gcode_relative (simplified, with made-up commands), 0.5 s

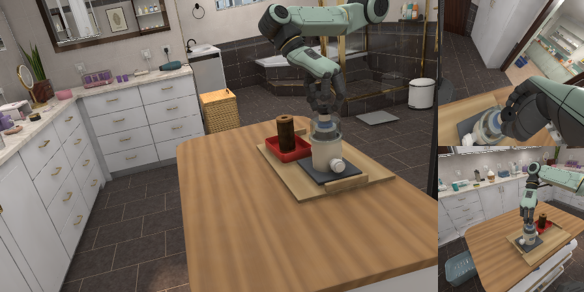R 426 377 992, 0 0 -100, -78 62 0, 33, tips 19 30 149, 31 83 150, 8 82 149, -13 48 79. Camera 532 1219 1271, 22 -90 -39, -97 -16 -18

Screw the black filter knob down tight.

G91 G1 X-1.0 Y-0.2 Z-0.5 A-0.3 B0.1 C-45.7 S15.0
M100 (thumb) 0.7 9.0 -2.5
M100 (index) -0.1 -6.0 -0.8
M100 (middle) 0.3 -5.3 -0.7
M100 (ring) 0.0 0.1 -5.2
